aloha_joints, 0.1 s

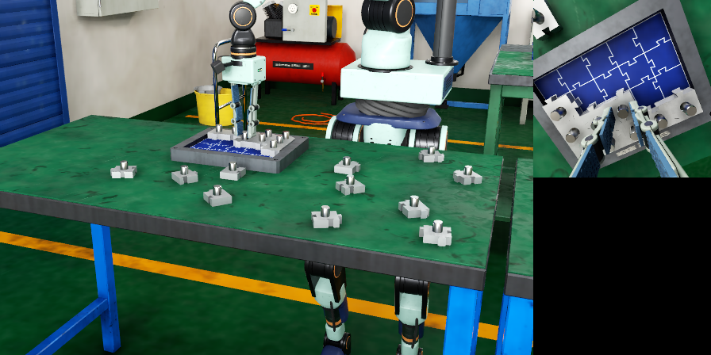R joints 26 32 -22 121 22 31 -53, 318 -290 64, 0 0 -100, -20 -98 0, 28. Torso joints 403. Base. Camera 1749 359 480, -87 -36 -33, -38 92 0
[0.460, 0.555, -0.386, 2.110, 0.390, 0.549, -0.933, 0.20, 0.403, 0.000, 0.000, 0.000]

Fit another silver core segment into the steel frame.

[0.367, 0.505, -0.415, 2.121, 0.357, 0.588, -0.841, 0.27, 0.403, 0.000, 0.000, 0.000]
